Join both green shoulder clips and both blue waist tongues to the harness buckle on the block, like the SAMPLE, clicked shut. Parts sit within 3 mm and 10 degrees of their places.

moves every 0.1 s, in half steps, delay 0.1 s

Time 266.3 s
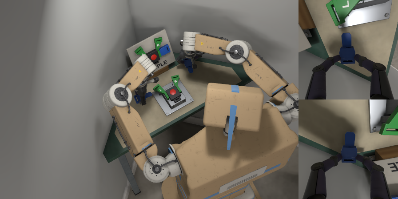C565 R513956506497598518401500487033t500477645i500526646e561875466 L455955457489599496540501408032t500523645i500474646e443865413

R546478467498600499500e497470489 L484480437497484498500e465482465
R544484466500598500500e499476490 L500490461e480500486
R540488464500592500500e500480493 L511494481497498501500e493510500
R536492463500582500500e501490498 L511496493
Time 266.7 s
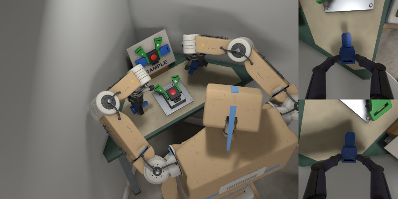C565 R522952499510598515417500555032t500477645i500526646e562868465 L452951443490599494550500413032t500523645i500474646e434860405

R521494464500560500500e499494497 L507496500
R505494461500534500500e495492492
R496496467498512499500t500537480i500446465
R494496478t500532484i500452472
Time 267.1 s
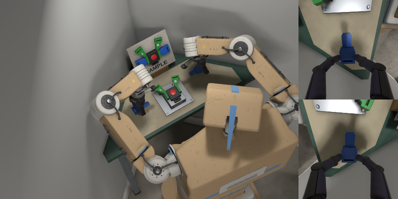C565 R526951492516598510449500586032t500477645i500526646e563865464 L453951443490599493551500414032t500523645i500474646e434861405

Rt500526489i500458480
Rt500520492i500466486
R503498499t500518493i500469488
hold
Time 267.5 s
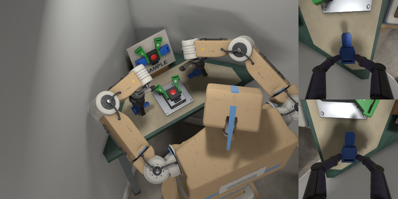C565 R525950490516598509449501586033t500477645i500526646e562865464 L453950443490599493550499414032t500523645i500474646e434861405

hold
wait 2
L503498499
R503498499 L502498501
hold
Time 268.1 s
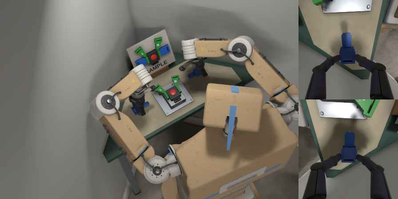C565 R525950490516598509449501586034t500476645i500526646e562865463 L453951443490599493550499414032t500523645i500474646e435861405

hold
L504496498
B499499500
B492495500
B480487499
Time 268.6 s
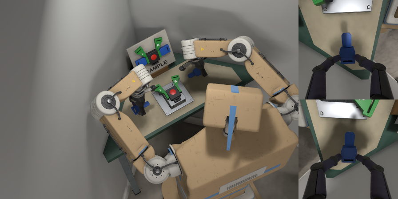C565 R525951490516598509449501586034t500476645i500526646e562865463 L454951443490599493550499414032t500523645i500474646e435861406

B469479499
B466477499
B472482500
R500502500500500500500 B483490500
